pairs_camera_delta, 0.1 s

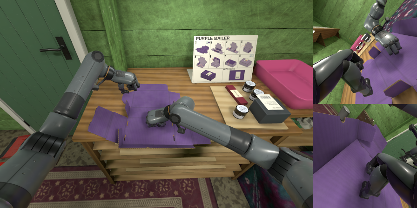R -16 113 706, -12 50 86, -99 -10 -8, 7, tips 13 20 106, 25 42 64, 6 44 75, -13 40 67. L -113 -63 704, 27 52 81, -96 17 21, 12, tips 17 -15 108, 25 -42 64, 6 -44 75, -13 -40 67. Base. Head 0 45. Camera 581, 0 -71 -70

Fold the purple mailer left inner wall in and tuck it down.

R: position x=+3 y=+14 z=+13 rotation rx=-1.1 ry=-0.8 rz=+0.6 grip=+5 thumb thumb_x=+4 thumb_y=-5 thumb_z=+2 index index_x=+0 index_y=+0 index_z=+0 middle middle_x=+0 middle_y=+0 middle_z=-1 ring ring_x=+0 ring_y=+0 ring_z=-1 | L: position x=+0 y=+7 z=+44 rotation rx=+0.0 ry=-0.2 rz=+0.0 grip=-1 thumb thumb_x=+0 thumb_y=-1 thumb_z=-1 index index_x=+0 index_y=+1 index_z=+1 middle middle_x=+0 middle_y=+0 middle_z=+0 ring ring_x=+0 ring_y=+0 ring_z=-1 | base forward=+0 left=+0 turn_left=+0.0
